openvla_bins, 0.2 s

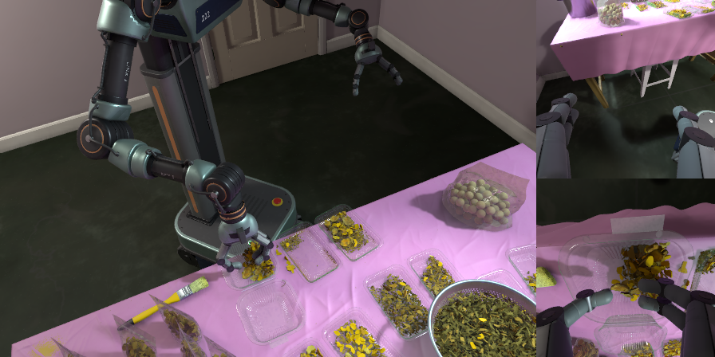R -47 207 1001, 19 84 51, 92 -33 20, 30, tips 0 -24 129, 12 23 131, -12 23 131. L 368 -314 1416, 24 96 -13, -97 25 7, 126, tips 0 75 145, 12 -74 147, -12 -74 147. Camera 1613, -10 -70 -71

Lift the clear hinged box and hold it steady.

128 128 128 128 128 128 60 128 128 128 128 128 128 128 128 128 128 128 128 128 128 128 255 128 128 128 128 128 128 128 128 128
